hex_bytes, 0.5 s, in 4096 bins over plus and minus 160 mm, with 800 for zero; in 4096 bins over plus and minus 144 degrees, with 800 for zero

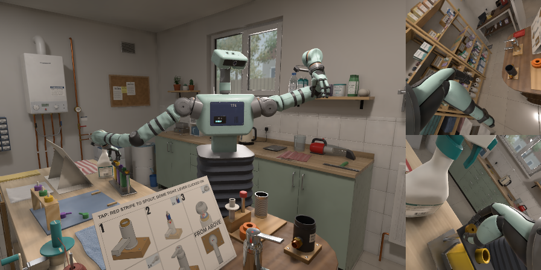R -577 427 1508, 2 100 0, 54 -1 84, 19, tips 12 25 104, 17 55 105, 4 57 105. L 518 10 1092, 0 100 0, -9 0 100, 81, tips 13 10 103, 18 -89 104, 3 -90 105. Base. Camera 571, 0 17 99, 100 1 0

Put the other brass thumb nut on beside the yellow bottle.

8007FD7FA7FE801811F3B8037E980B8027F27FC7FA7EF7F77FF80A7FE800800800000800800800800800800800800800800800800
